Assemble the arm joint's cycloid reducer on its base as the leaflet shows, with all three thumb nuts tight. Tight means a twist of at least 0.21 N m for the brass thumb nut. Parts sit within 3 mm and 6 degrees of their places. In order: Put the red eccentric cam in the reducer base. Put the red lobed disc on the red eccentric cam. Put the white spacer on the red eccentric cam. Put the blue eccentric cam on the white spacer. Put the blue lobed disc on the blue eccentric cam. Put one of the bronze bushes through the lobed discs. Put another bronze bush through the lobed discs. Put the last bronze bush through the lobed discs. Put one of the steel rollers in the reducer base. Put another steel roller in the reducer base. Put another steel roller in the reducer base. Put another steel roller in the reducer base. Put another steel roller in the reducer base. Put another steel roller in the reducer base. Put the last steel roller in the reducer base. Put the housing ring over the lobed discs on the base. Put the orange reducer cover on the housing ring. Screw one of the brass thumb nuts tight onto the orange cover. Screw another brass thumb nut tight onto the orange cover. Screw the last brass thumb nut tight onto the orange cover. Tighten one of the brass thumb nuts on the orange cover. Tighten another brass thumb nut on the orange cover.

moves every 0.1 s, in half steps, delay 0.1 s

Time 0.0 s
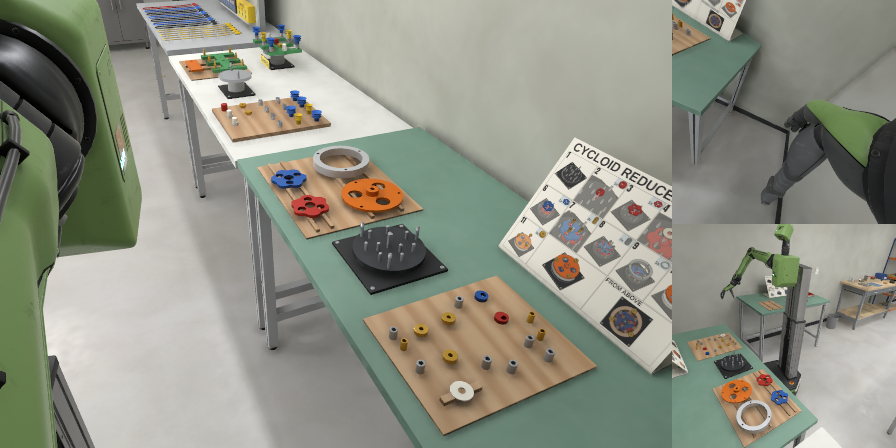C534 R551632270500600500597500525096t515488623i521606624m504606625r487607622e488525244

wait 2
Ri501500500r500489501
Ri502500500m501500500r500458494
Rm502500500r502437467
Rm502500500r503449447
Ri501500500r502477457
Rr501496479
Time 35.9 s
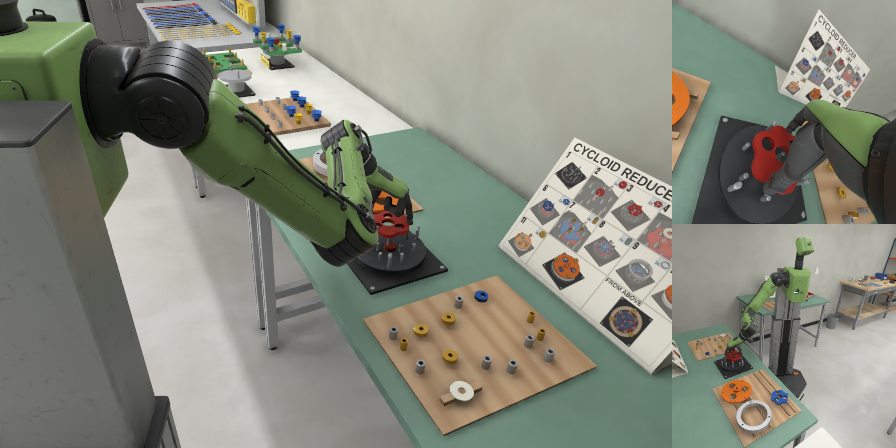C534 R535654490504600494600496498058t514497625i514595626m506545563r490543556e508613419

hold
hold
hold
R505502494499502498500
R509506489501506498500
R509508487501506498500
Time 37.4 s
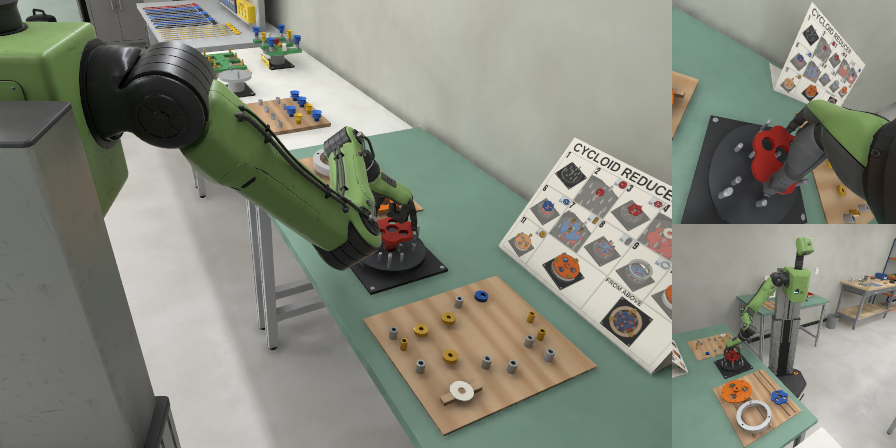C534 R538657487506600494600494494058t514497625i514595626m506545563r490543556e509613416

R498516499501494502500
R498524499501496502500
R500528500501498502500
R500528500501500504500
R500524500
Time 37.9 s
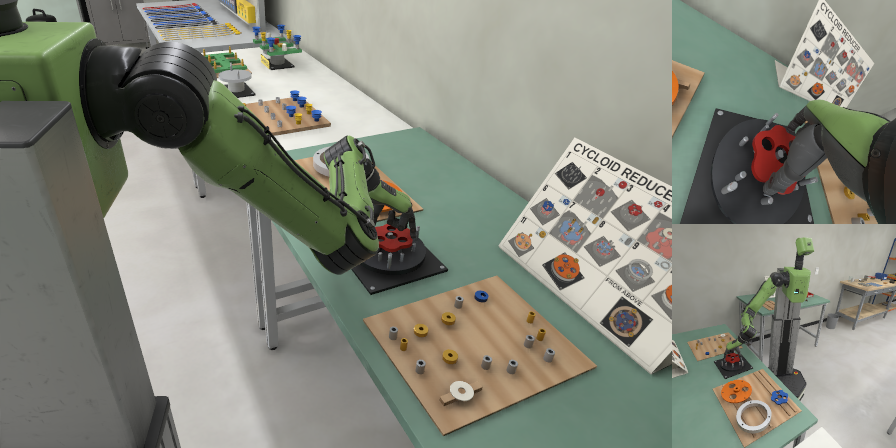C534 R538663487504600495600496497058t514497625i514595626m506545563r490543556e507615415

R498514501
hold
hold
Rt502519502
hold
hold
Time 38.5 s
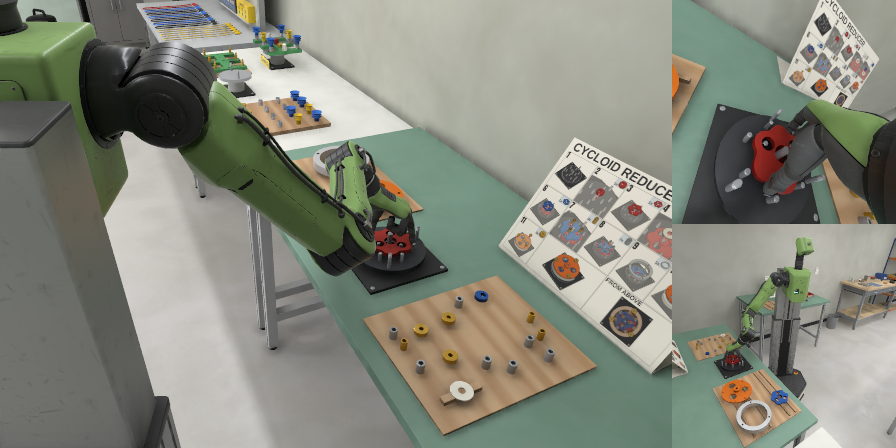C534 R537665487503600495600497497058t515497625i514595626m506545563r490543556e507615415

R499502498500498500500
R499506498
R500508500
R498508501501500502500
R498506501
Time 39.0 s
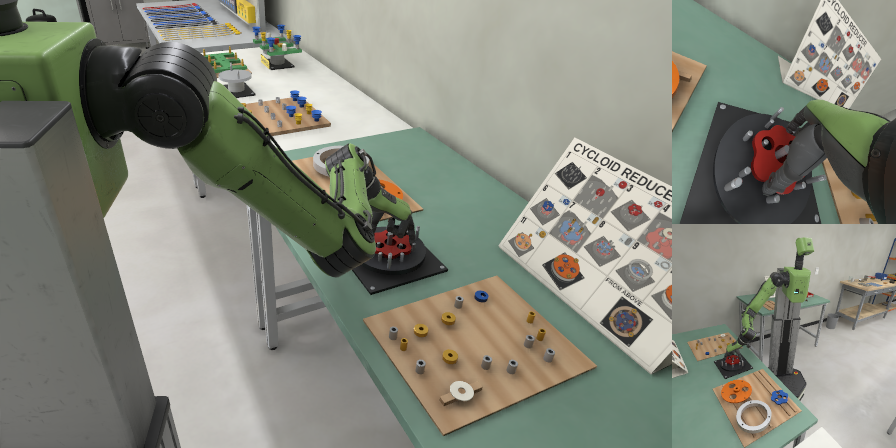C534 R538666487503600495600497497058t515497625i514595626m506545563r490543556e506616415

hold
Rt499519502
hold
hold
hold
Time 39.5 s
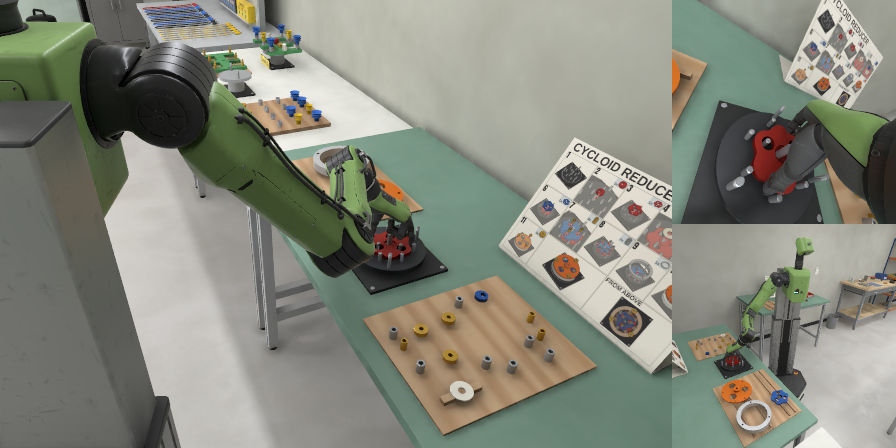C534 R537667487502600495600498497058t515497625i514595626m506545563r490543556e506616415

R500500500t500514502i501486502
Rt500505501i500495501
R500496500t500499500i500501500
R500486500499500498500
R498474501
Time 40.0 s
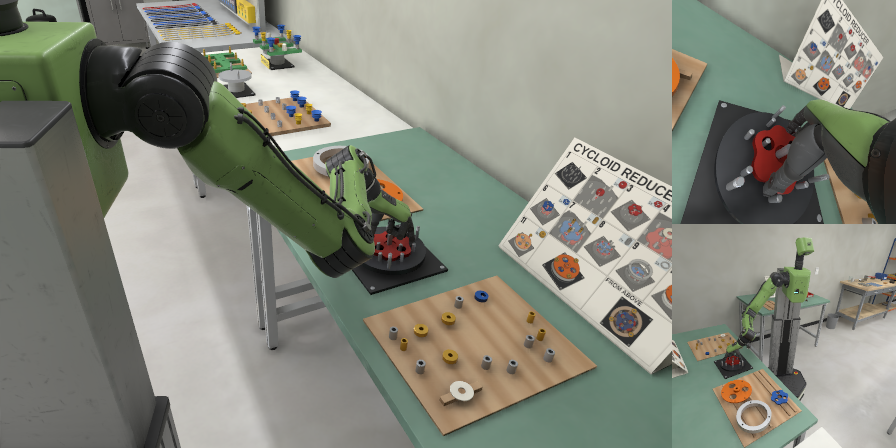C534 R538667487502600495600497497059t515496625i514595626m506545563r490543556e507615415

R498466501499500496500i500503500m500499503r500499503
R500462500499500496500t500498499i500504499m500498507r500498506
R499466498499500496500m500498507r500498508
R498474499t500498499i500502499m500499507
R500486500t500498500m500500505r500500504
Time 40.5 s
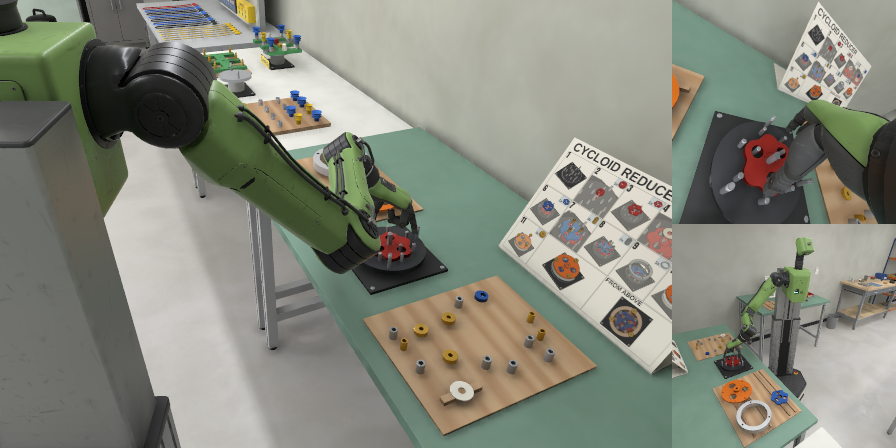C534 R538658487506600495600494498061t515494625i514599625m506543570r490541563e509613415

R500496500498502501500r500500502
Rr500500502
R498500501500500500500
hold
hold
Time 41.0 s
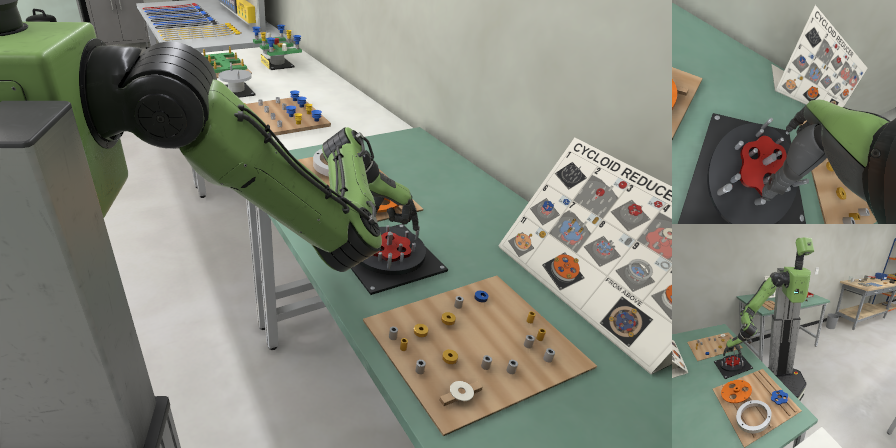C534 R537657487506600494600494497064t515493624i514600625m506543574r490541566e509613416

Ri500501500m500500501
Rt500499500
Rt501498500i501503500
Rt501496499i501504499
Rt500496499
R500500500i500503499
hold
Ri500501500
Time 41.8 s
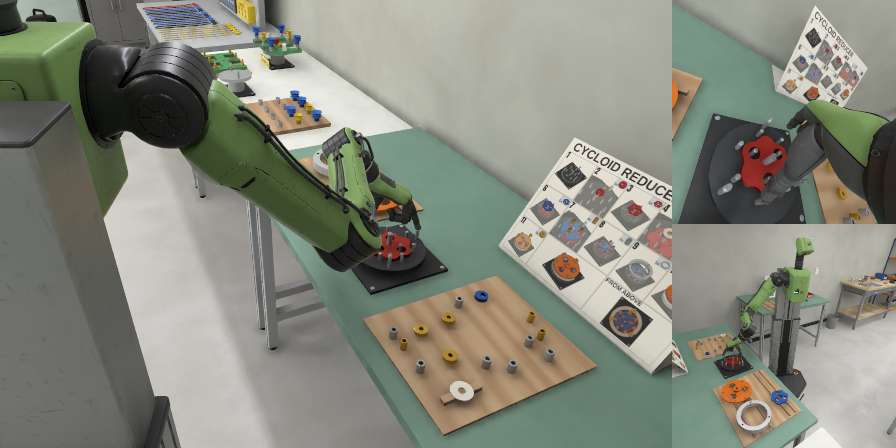C534 R537657487506600494600494497071t515488623i515606623m506543575r490541566e509613416

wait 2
B500500494
B500500482
B500500469
R501500498 B500500457
B500500447
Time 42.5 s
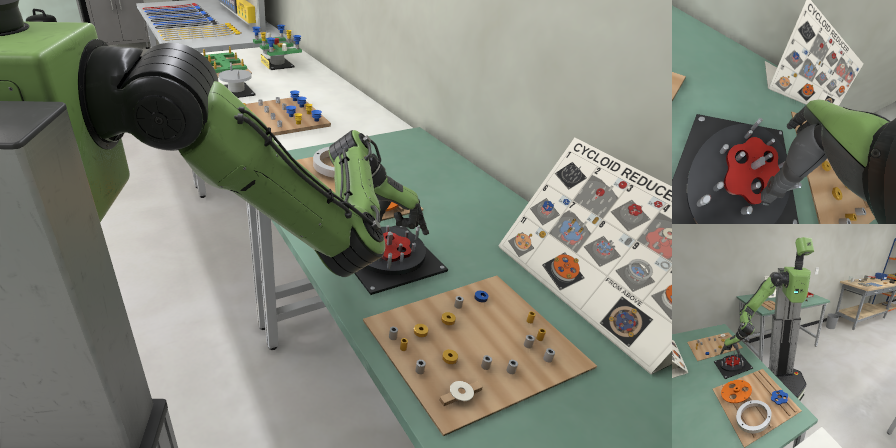C534 R544657478506600494599494490071t515488623i515605624m506543575r490541566e512613407

R501500498 B500500439
B500500432
B500500427
B500500425
B500500426
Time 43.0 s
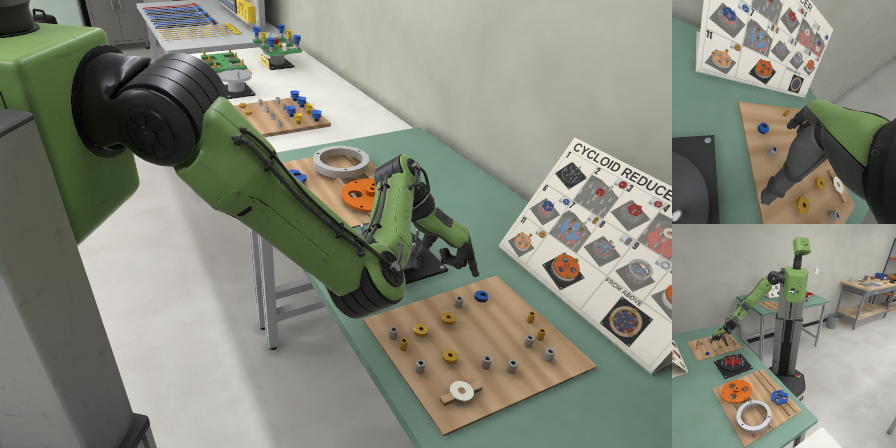C534 R565657442504600492594493466071t515488623i515605624m506543575r490541566e516613380

B500500427
B500500430
B500500437
B500500446
B500500455
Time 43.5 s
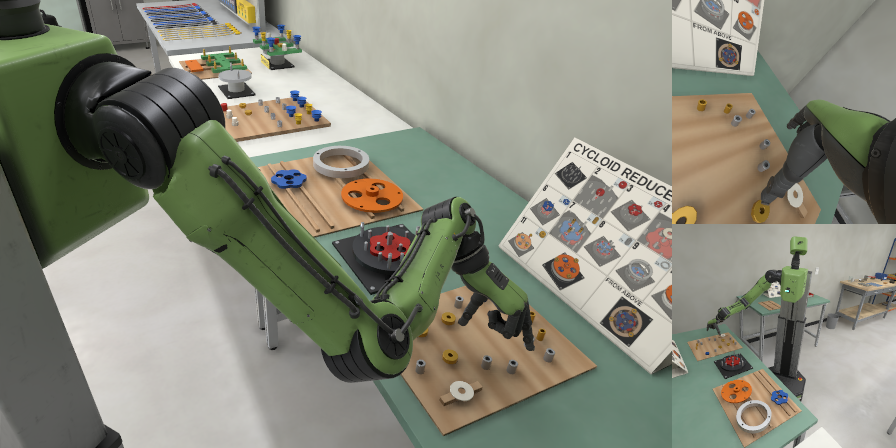C534 R576657400502600492582494443071t515488623i515605624m506543575r490541566e513613354

B500500466
B500500478
R499498502
hold
hold
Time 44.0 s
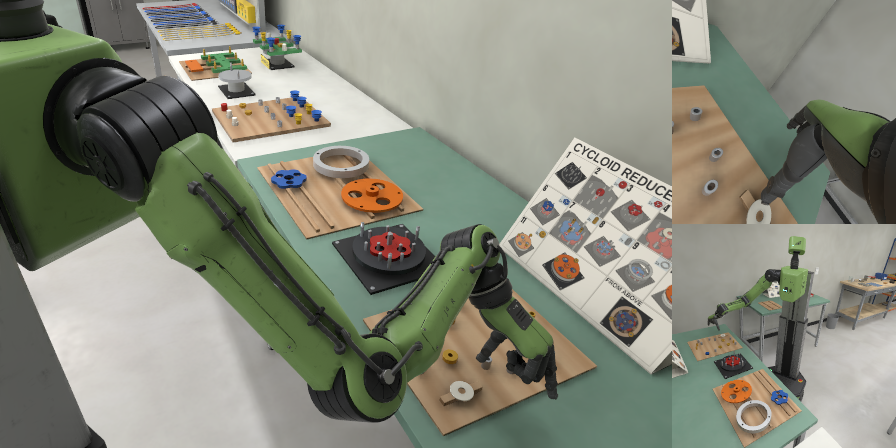C534 R577657385501600492576494435071t515488623i515605624m506543575r490541566e511613347

hold
hold
R486502502500492500500t500507501i500497501
R470508503499482498500t500515501i500489501
R453520502499468498500t500515499i500488501
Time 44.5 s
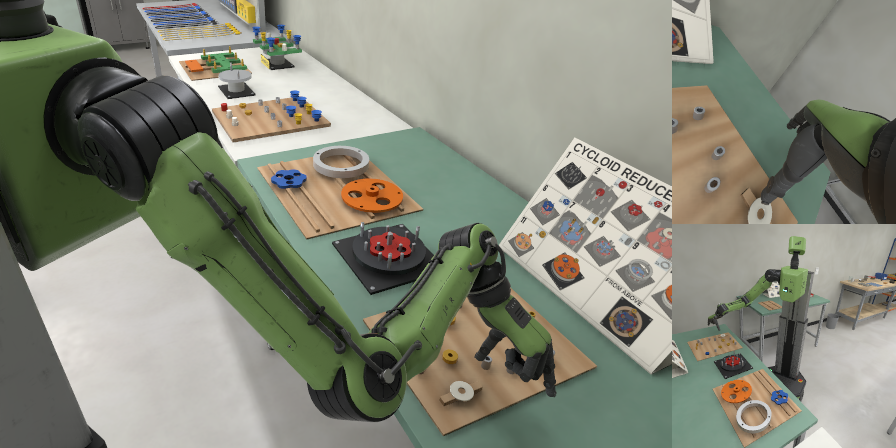C534 R575657386502600491579493439066t515492624i515603625m506543575r490541566e509614344

R440532502502458499500t500512495i500488498
R438540502504460501500t500510488i500488489
R445540504505464503500t501511484i501487482
R462534505505474503500t501508496i500495498m500500499r500500499
R476526503505486503500t500500499i500500497m500500499r500499500
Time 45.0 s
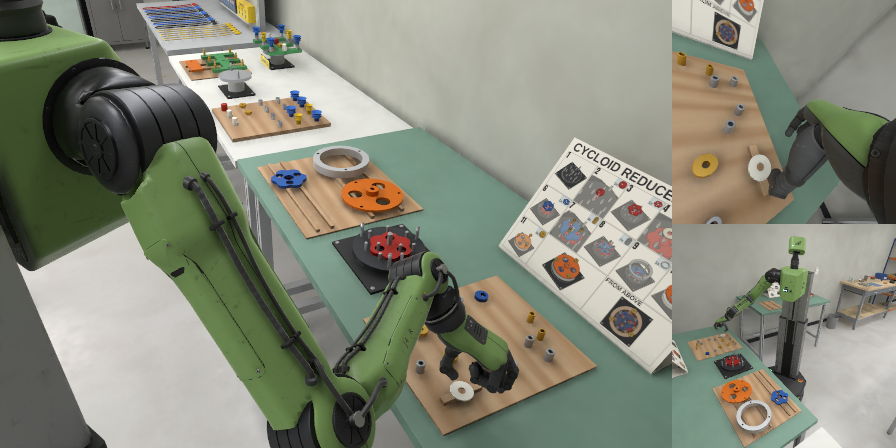C534 R561666386505600495595494469032t516514611i516579612m506543575r490541566e499614330

R489516504502494501500t499499499i499500499
Rt500505496i501493494m500500499r500500499
Rt500511496i501489496m500500497r500500497
Rt500499500i500501500m500500501r500501500
Rt500500501i500500499m500500499r500500499
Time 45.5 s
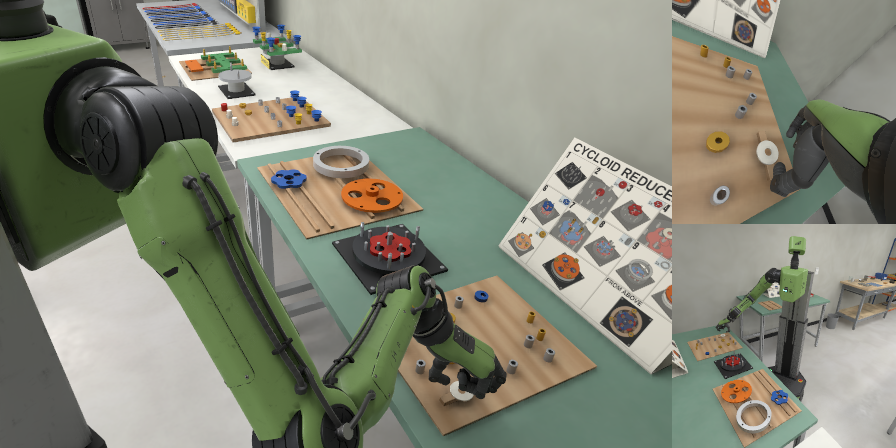C534 R559669387504600497596495473022t516521609i516573610m506543572r490540564e498614329

Rt500495498i500505497m500500502r500500502
hold
hold
hold
Ri500501500
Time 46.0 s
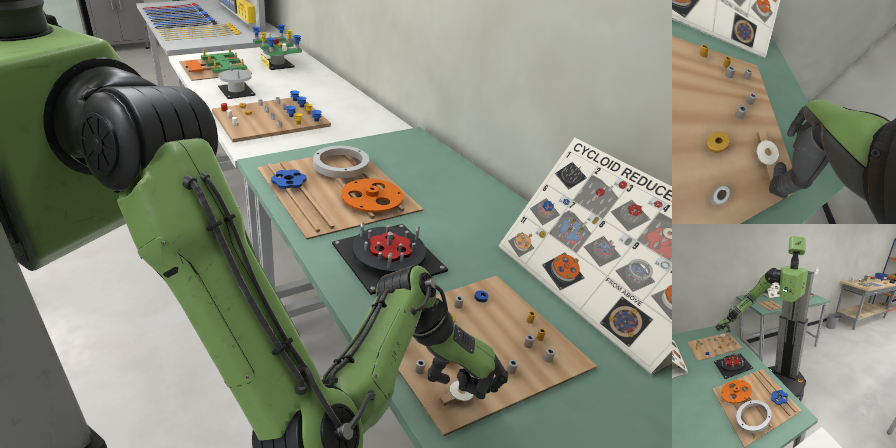C534 R559669387504600497596495473030t516516607i516578607m506543574r490540566e498614329

R500502500500500500500
R502508506501500502500
R502516514503498503500
R503522516503498503500
R504524511503498503500
R502526506503498503500
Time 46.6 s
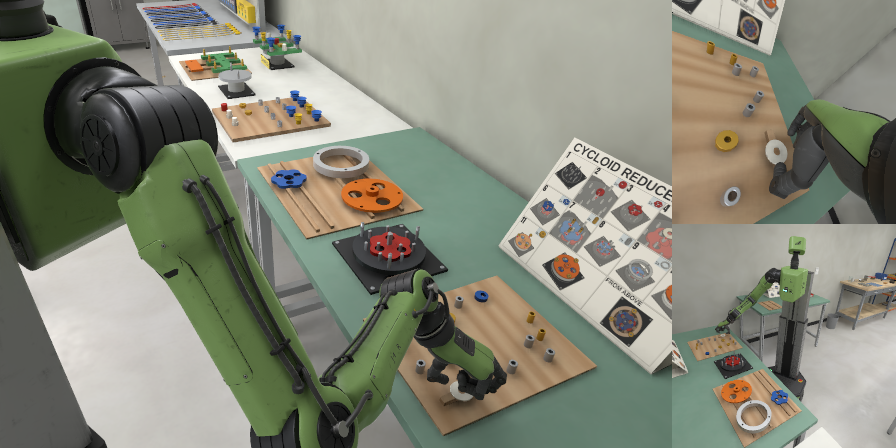C534 R559673390501600499597499474030t516516607i516578607m506543574r490540566e496617332

R501524502503500503500
R500514500
R500504500
hold
Rt500502499i500496500
Rt501511499i501488500
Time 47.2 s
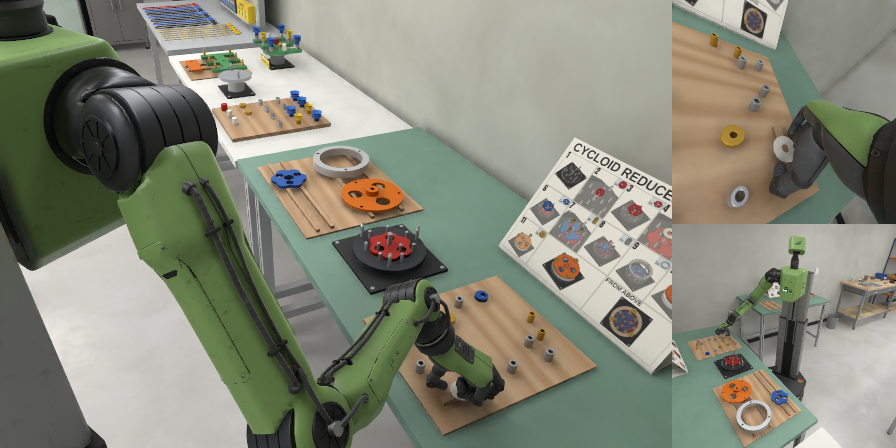C534 R559677390500600500597500474029t516516607i516578607m506543574r490540566e495618333

Ri501488500
Rt501506500i500499500
Rt500501499i500500499m500500499r500500499
Rt500502498i500499498m500500497r500500497
Ri501496498
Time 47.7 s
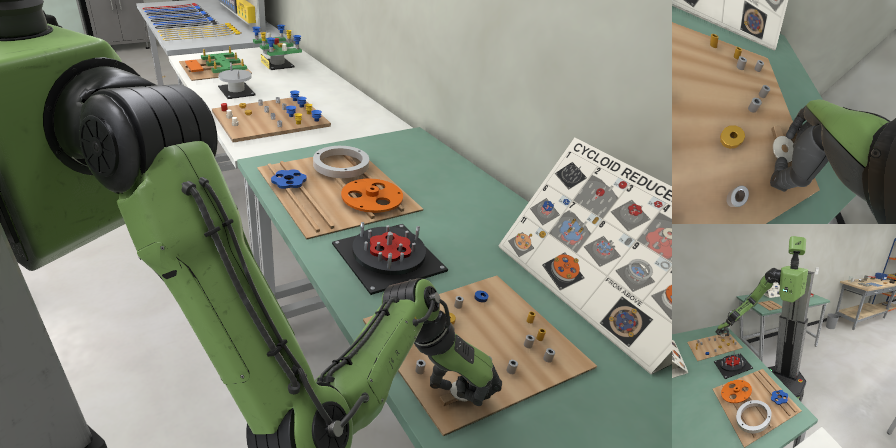C534 R559677390500600500597500474020t516523606i517572607m506543573r490540565e495618333

Rt501504499i501495499m500500497r500500497
R500496500m500500497r500500497
R500484500499500498500m500500497
R498470501499500496500t500504499m500500497r500500497
R489460499496496495500m500500497r500501497
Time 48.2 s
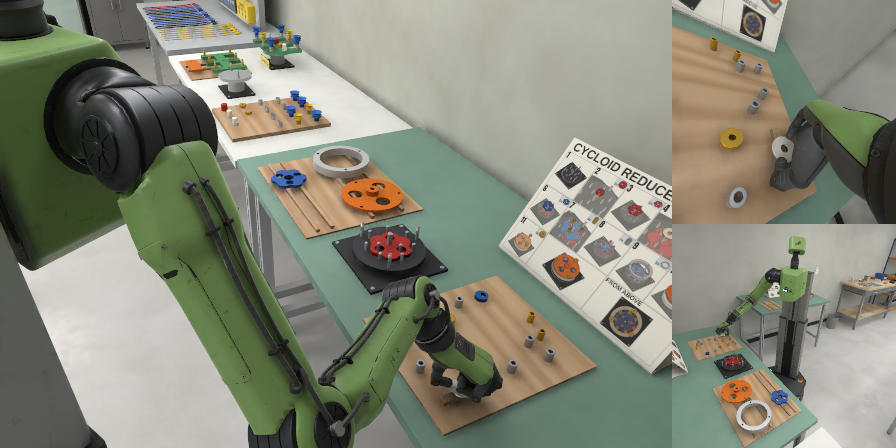C534 R559673390501600500597498474020t517522606i517571607m506544568r490540560e496617332

R475452499496490495500
R447446498498480494500m500500497r500501498
R421442495498468494500
R408446495498464499500m500501498r500501498
R411456496498464501500
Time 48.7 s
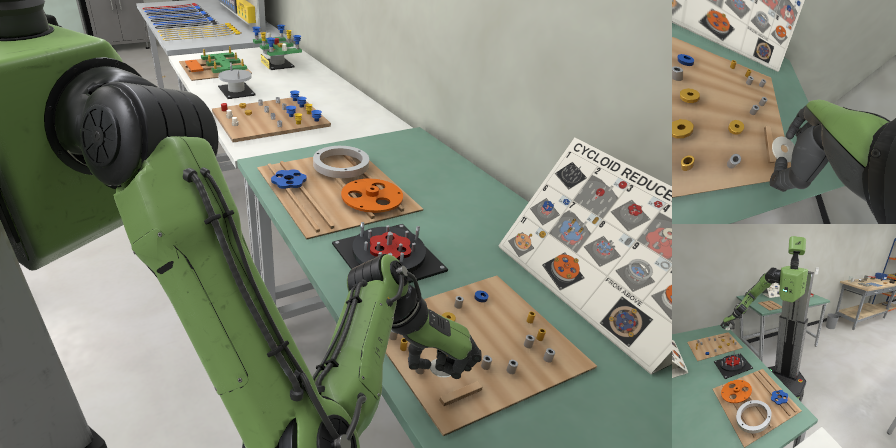C534 R544658389507600498600493496020t517523606i517571608m506544564r490542557e496607318

R430476498499472502500
R454494500499482504500
R475502501499490504500
hold
hold
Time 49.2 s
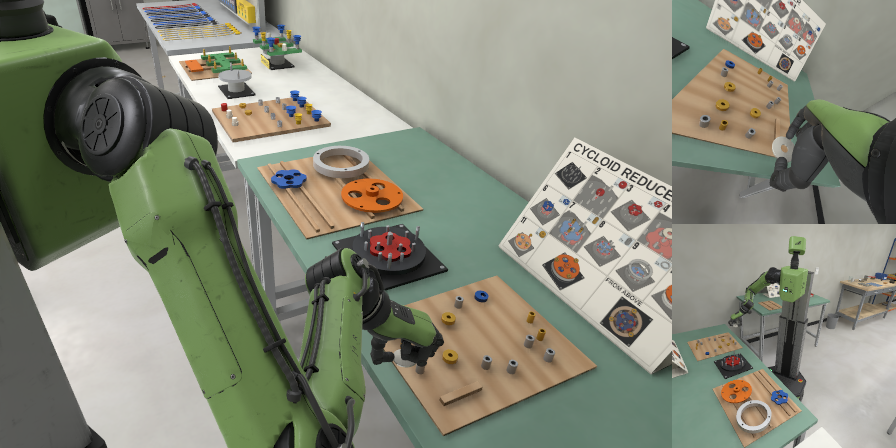C534 R533655388505600498599495512020t517523606i517571608m506544564r490542556e495601312

hold
hold
B503500503
B512500514
B524501530
B535501546
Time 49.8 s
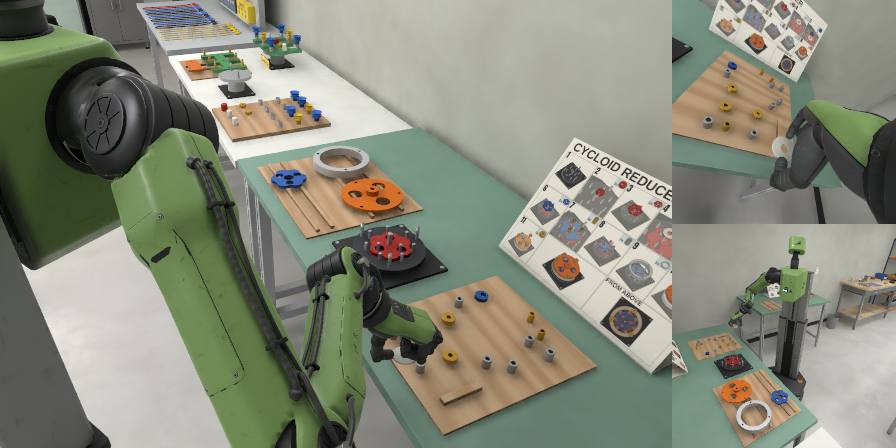C534 R534655394505600499599495515020t517523606i517571608m506544564r490542556e501601320

R504502511 B545502556
B552503565
B555504569
B555504569
B552503564
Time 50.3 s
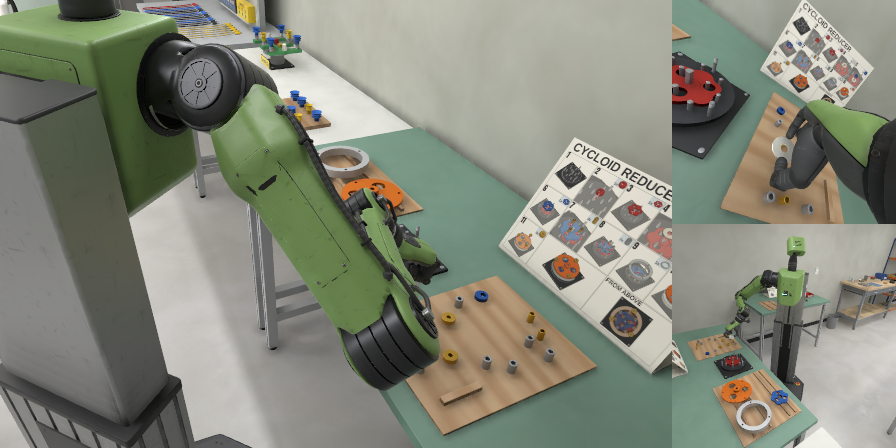C534 R541655447505600500593496538020t517523606i517571608m506544564r490542556e526602368

B547503557
B539502548
B528501533
B515501518
R500498492
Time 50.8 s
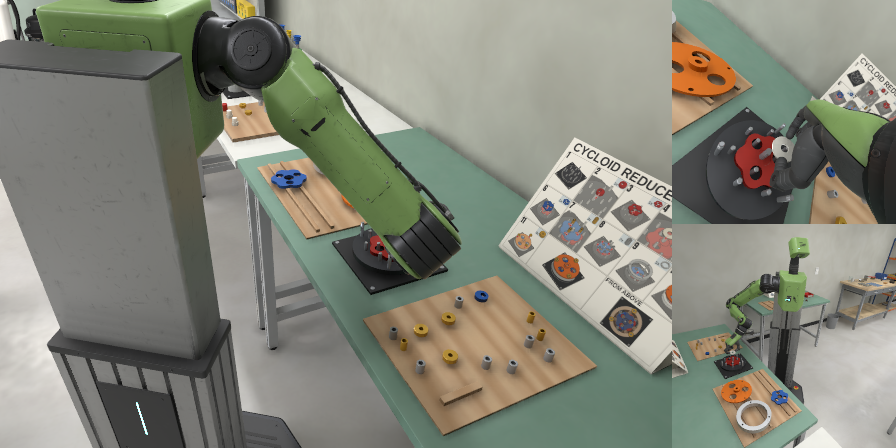C534 R537655488505600500584496554020t517523606i517571608m506544564r490542556e536602402

hold
hold
hold
R501500504500500500500
hold
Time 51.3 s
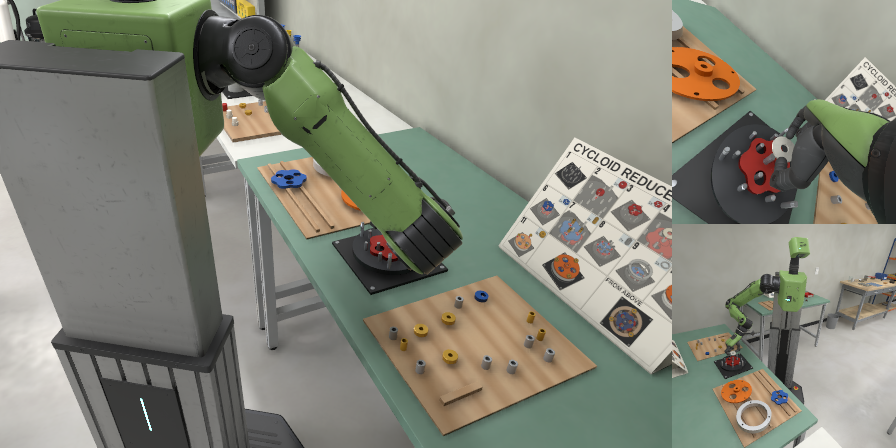C534 R537655487505600501584495554020t517523606i517571608m506544564r490542556e536601402

hold
R500512500501500502500
R501526502499500504500
R501530502499500504500
R502528499499500504500
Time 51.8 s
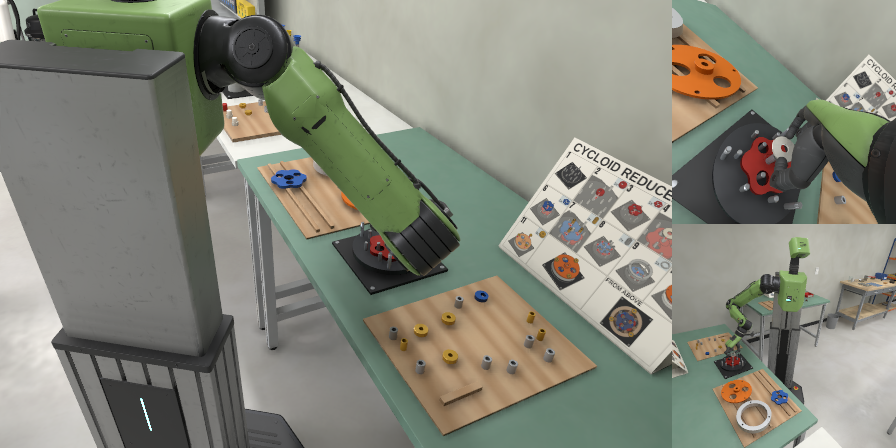C534 R537659487503600501584497554020t517523606i517571608m506544564r490542556e534604401

R500516500t499504499m500501499r500501500
R500504500
R500500500
hold
hold
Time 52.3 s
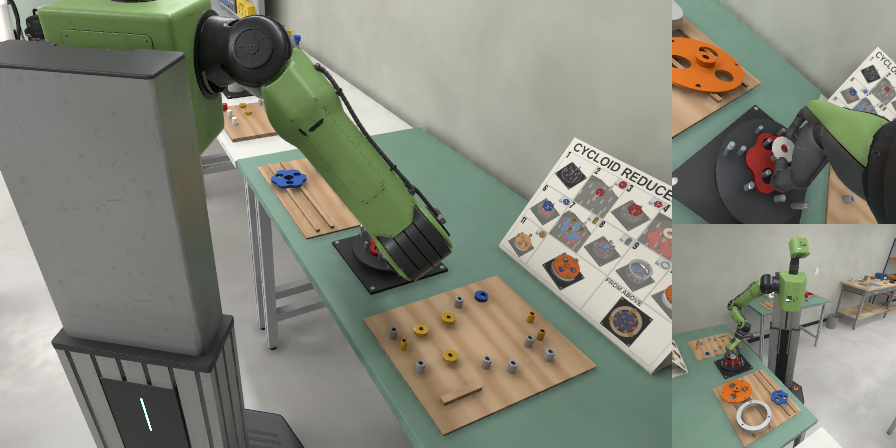C534 R537662487501600501584499554020t516523606i517571608m506545563r490543556e533605401

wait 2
R499500498500504500500
R499502498499506502500
R499502498501506502500
R499502496501506502500
R499502496498504501500
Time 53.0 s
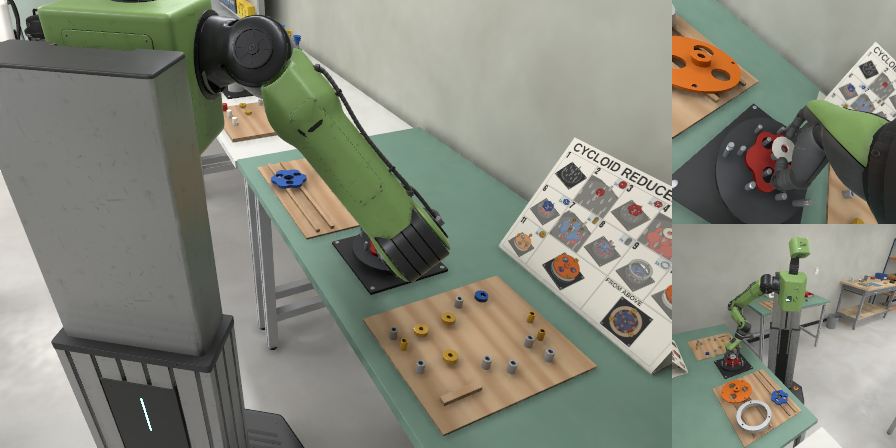C534 R537662487500600501587499550020t516523606i517571608m506545563r490543556e532605401

R500502500
R501504502500498500500
R500508500500494500500
R500512500500490500500
R500512500500490500500
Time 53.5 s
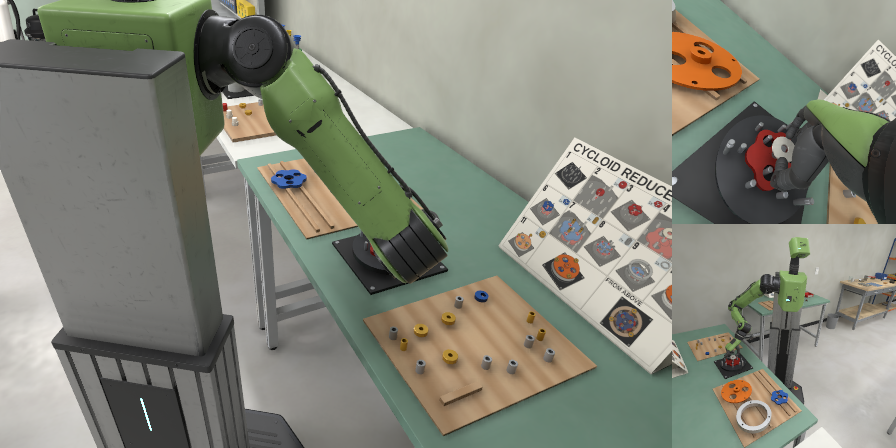C534 R537664487500600500585500553020t516523606i517571608m506545563r490543556e531606401

hold
hold
hold
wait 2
R500508500500494500500
R500514500500490500500t500503499
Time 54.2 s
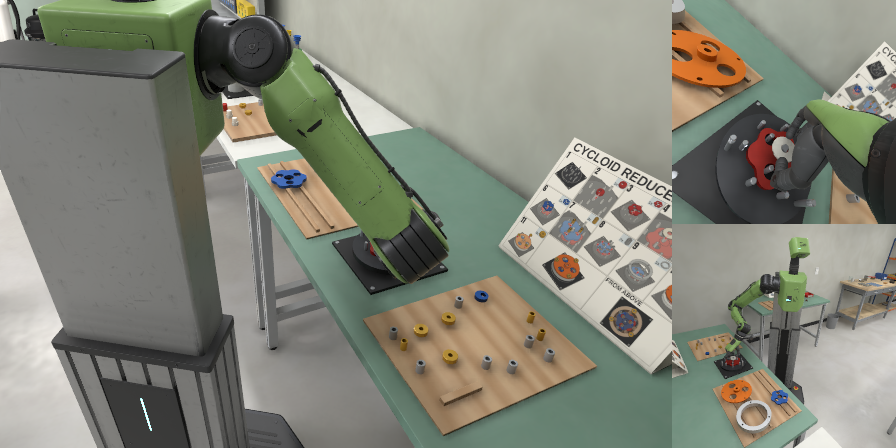C534 R537666486500600500583500556020t516523606i517571608m506545563r490543556e531605400

R500510500t500501500i500499500
Rt500499500i500501500
Rt500498500i500502500
Rt500496500i500504500
Rt499495501i499505500m500499504r500499504
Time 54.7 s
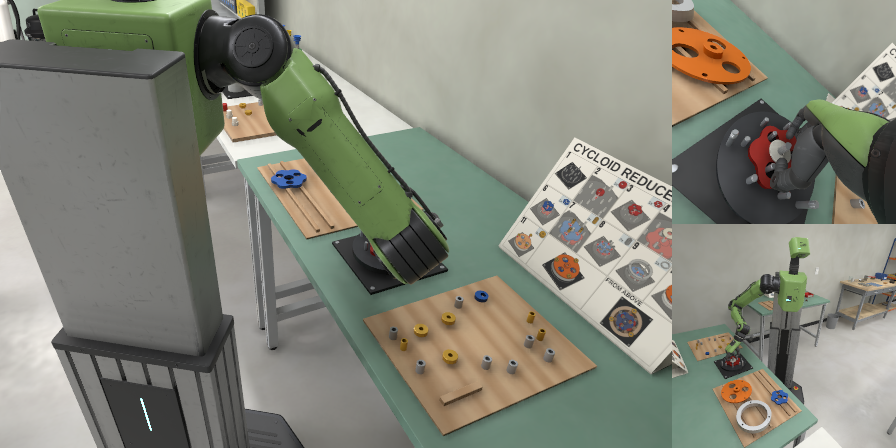C534 R537667486500600500581500558023t516521606i517573608m506545563r490543556e531605400

Rm500498507r500499505
Rt500498500m500498507r500499505
Rm500499507r500499505
Rr500499504
Rm500500503r500499504
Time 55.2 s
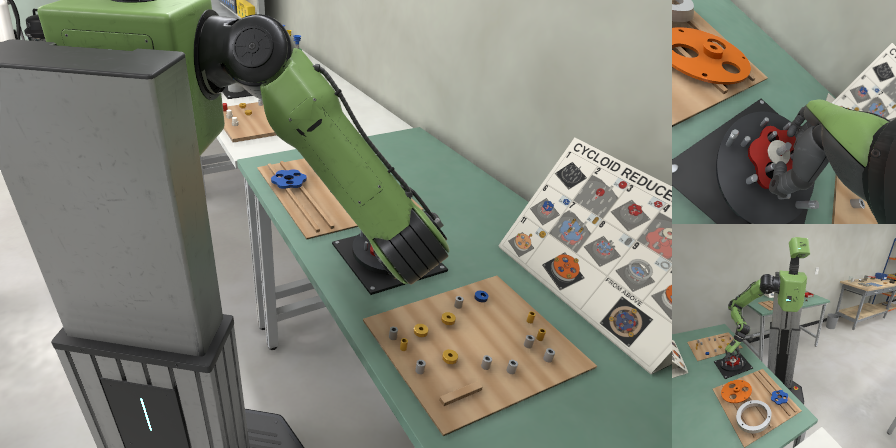C534 R537667486500600500581500558028t516517607i516577608m506543573r490541564e531605400

R498488501
R498476501501498498500
R498472501501498496500
R500474500m500500501
R500484500499500498500
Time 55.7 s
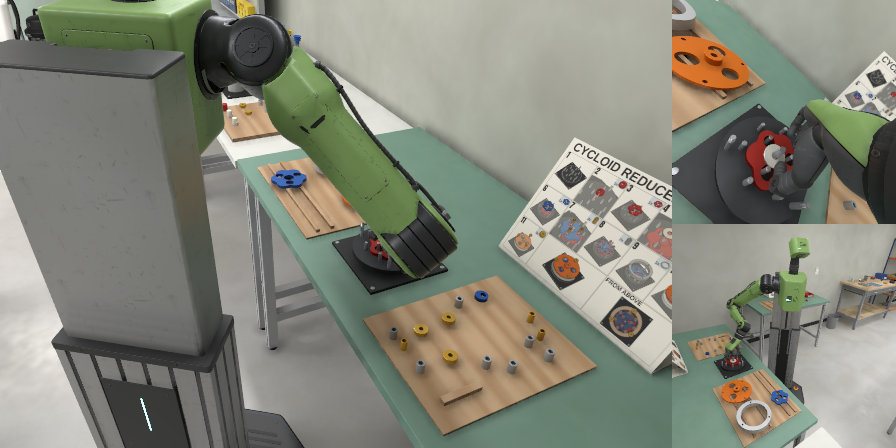C534 R537661487503600500581498559028t516517607i516577608m506543574r490541566e535602400

hold
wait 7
Rt500499501i500501501
Rt501496507i500506509m500501509
Rt503487515i502517516m499512532
Rt499478515i504524514m499541547
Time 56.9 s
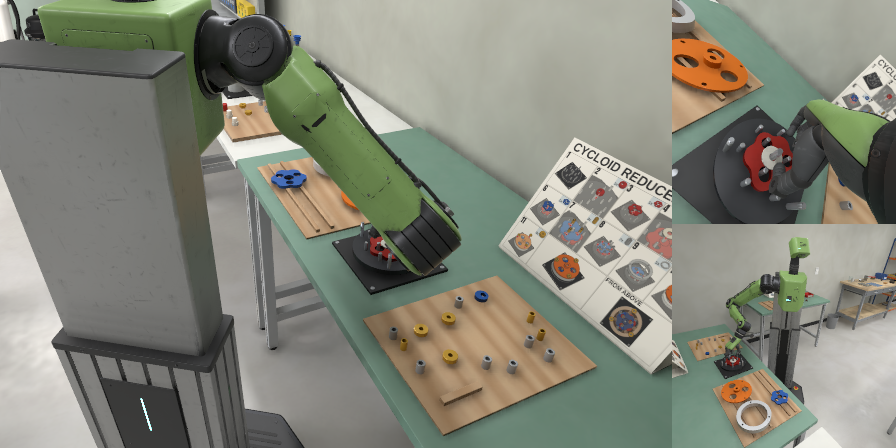C534 R537661487503600500581497559037t518512614i516585618m506544587r490541566e535601400

Rt497477509i505517508m500553540
Rt498484502i505507502m501545518
Rt499493500i504504500m501528503
Rt500497499m501514499
hold
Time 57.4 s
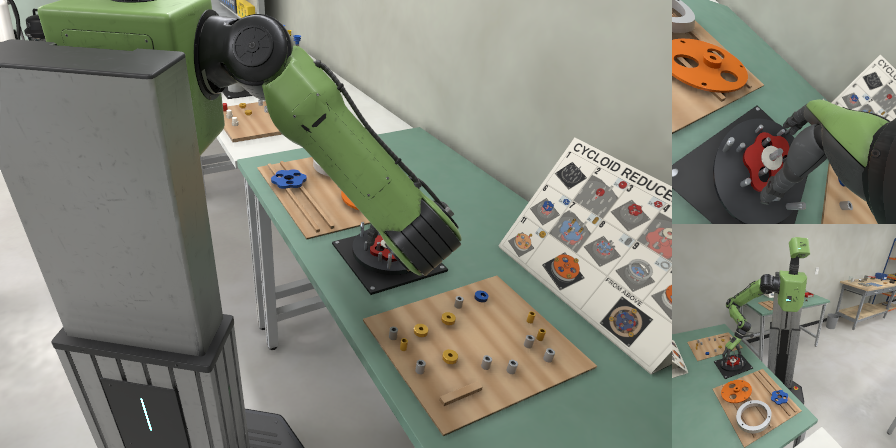C534 R537661487503600500581497559096t515488623i523604625m506604626r490541566e535601400

hold
R500496500
R500486500e500486500
R500478500e498476499
R500478500e500476500
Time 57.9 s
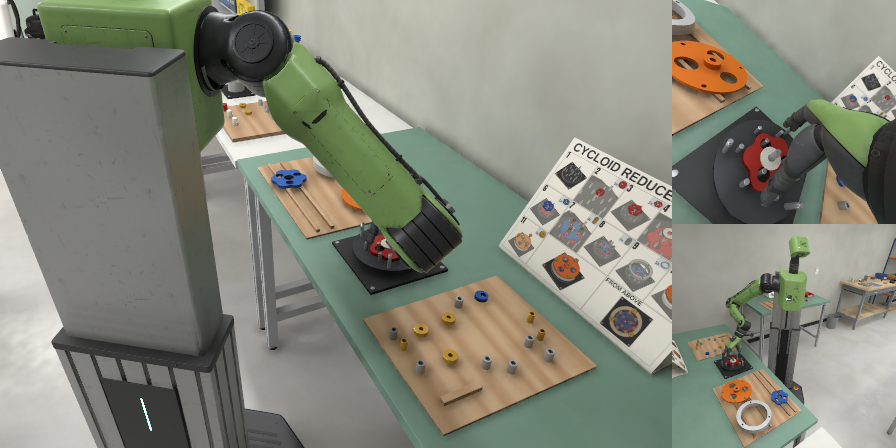C534 R537658487503600500581498559096t515487623i523604625m506606625r490541566e535598400

R498488501
R500496500
hold
hold
hold
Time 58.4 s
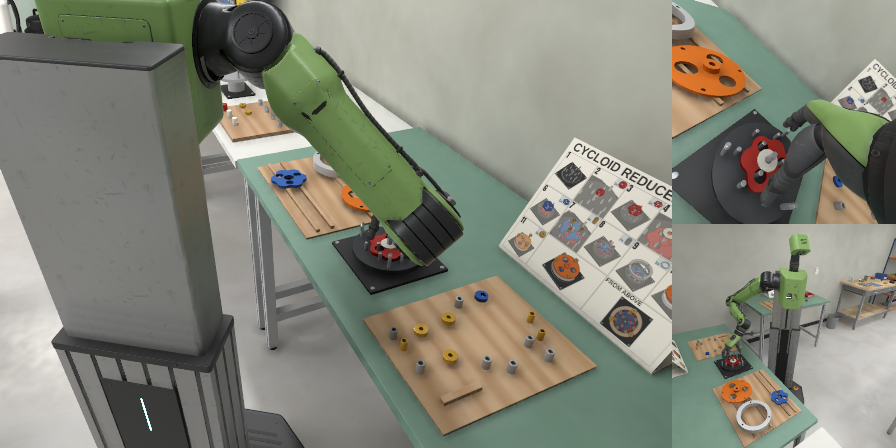C534 R537656487503600500581497559096t515487623i523604625m506606625r490541566e535597400

R505478494496502495500t500511502i500493500m500492500
R513458488491500486500t500516502i500488500m500487500
R534448475480488475500i500488500m500488500
R554448465470474463500i501489500m500488500
R566460457460468460500t500505500i501487500m500488500
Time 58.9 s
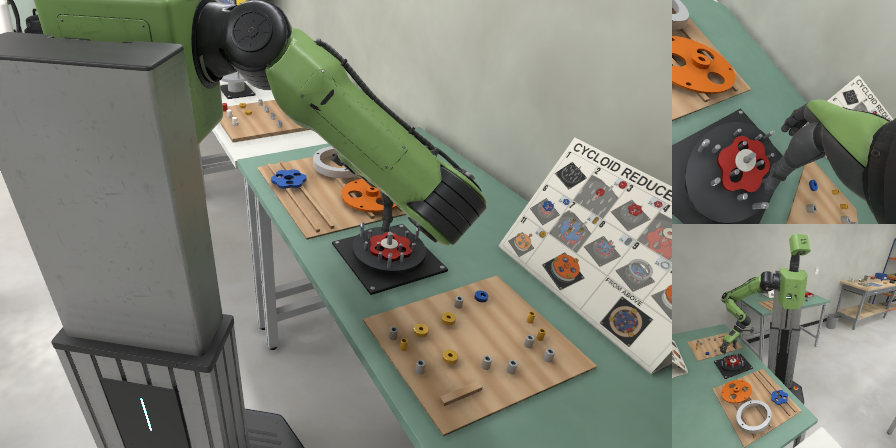C534 R545646481522597488574492567073t515503626i523590625m506592625r490541566e547583404

R573478450454470460500t500501498i500488500m500488500
R580496446449472463500t500501498i500488500m500488500
R578510449451474469500t500508499i500495500m500489500
R563530474466476485500t500511500i500495500m500495500
R543546504485476505500t500512500i500497500m500496500
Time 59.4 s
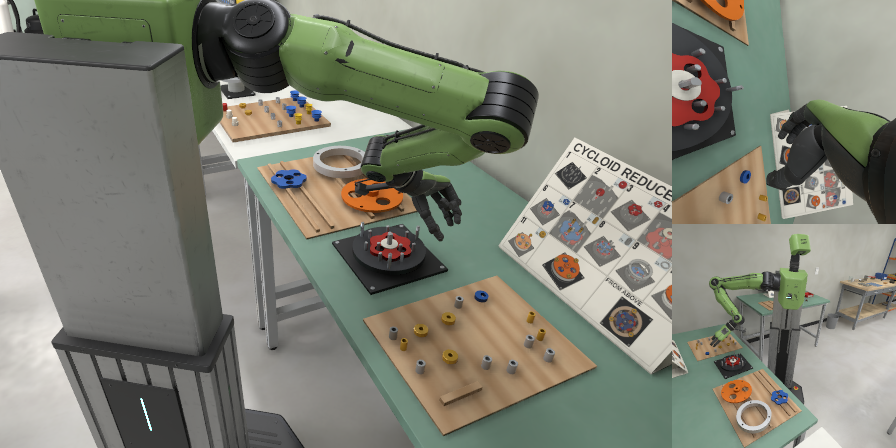C534 R566645468554575462552506586048t515511624i524575625m506574625r490541566e559559417

R524552518497476518500t500501500i500498500m500499500
R516550526503478522500t500504500i500496500m500496500r500500499
R513546529506478525500t500504500i500499500m500499500r500499500
R512542526506478525500i500498500m500499500
R511538522504478526500i500502500m500501500r500500501
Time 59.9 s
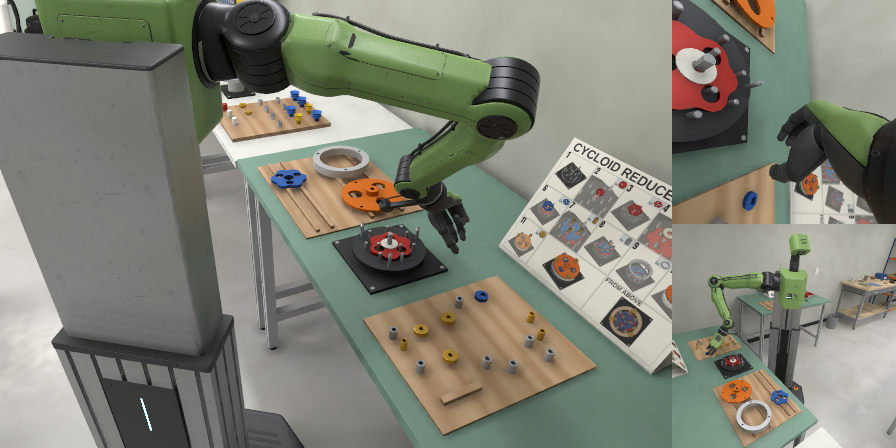C534 R572659474545585474530513595037t515519624i524571625m506572625r490540566e560557420

R508532519504478526500
R507528515504478526500
R507522510504480526500
R506516506504480526500
R505510503504480528500
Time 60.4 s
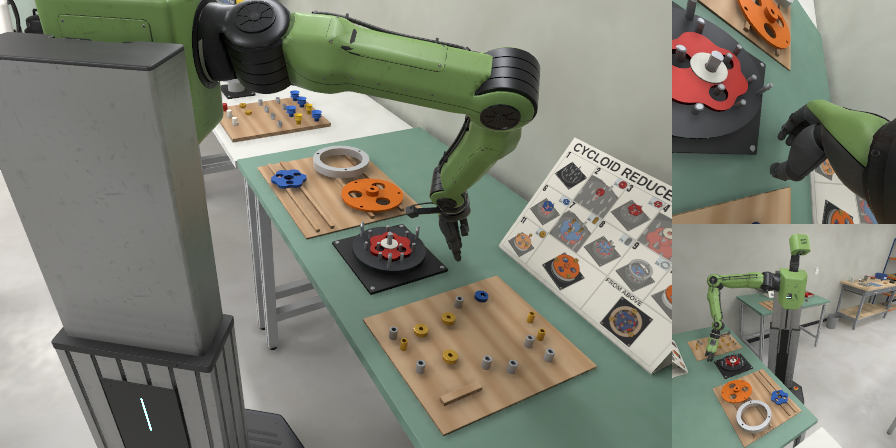C534 R573666478527595484507514599038t515520624i524573625m506573625r490540566e561555422

R504506499503480529500
R503498495502480527500
R501492491502480527500
R500486487500480527500
R500480485500480527500
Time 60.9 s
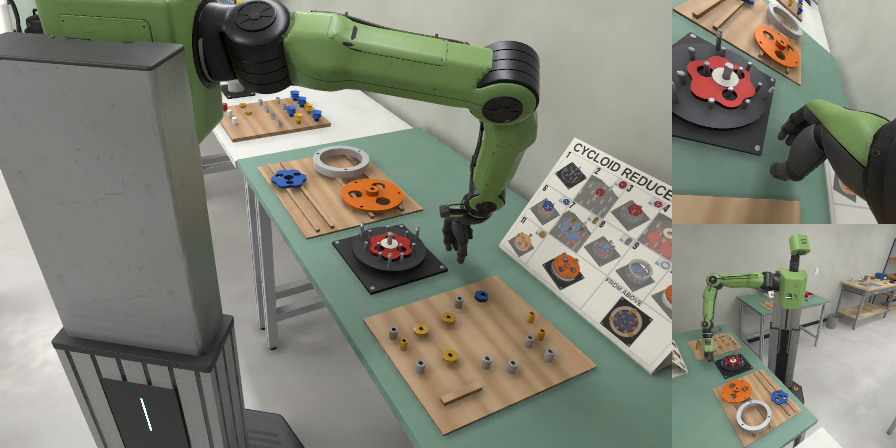C534 R573666476504599489484511598038t515520624i524573625m506573625r490540566e561553425

R501474483501480529500
R500468479501480529500
R499462477498482528500
R501456475498482528500
R499452471501480529500
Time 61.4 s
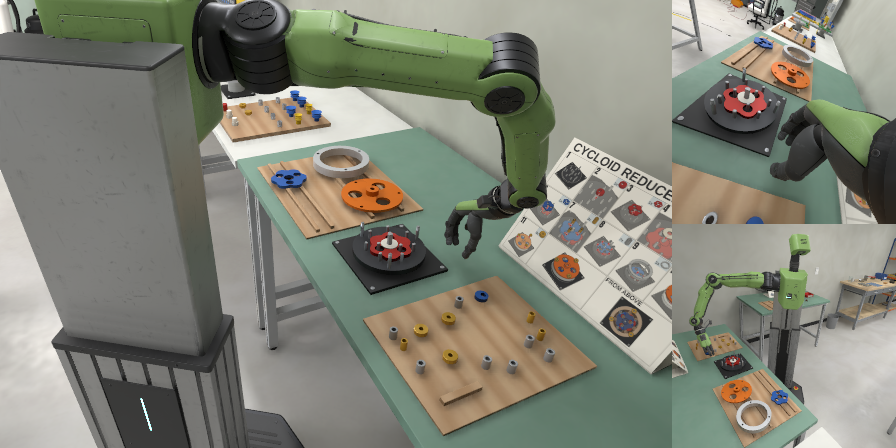C534 R573656470479597488464504593038t515520624i524573625m506573625r490540566e562551428

R504448457509480529500
R513452441517482522500
R536494434511492496500
R556540439503504470500
R553568454500520460500
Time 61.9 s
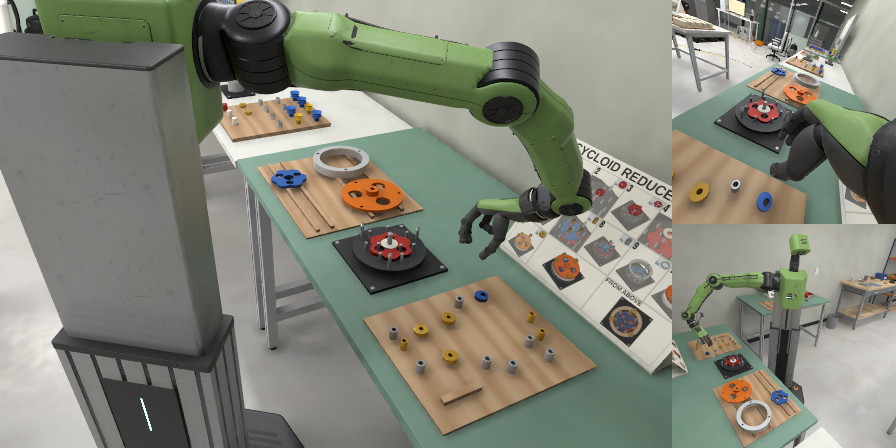C534 R581652456477597493455495589038t515520624i524573625m506573625r490540566e561554422

R539576469501532464500
R520562483502532474500
R508542493504524484500
R502522499502514493500
hold
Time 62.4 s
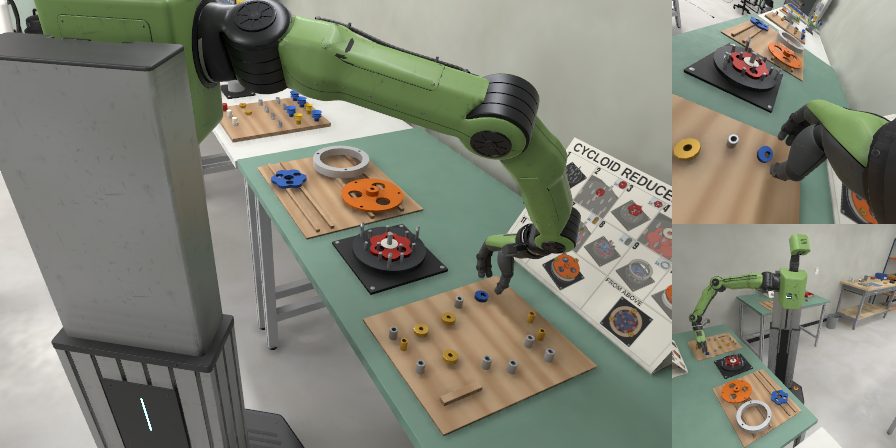C534 R587666451497600498476501597038t515520624i524573625m506573625r490540566e557561411

hold
hold
hold
R493508498501506502500
R487516498501512502500
R485522498501516502500
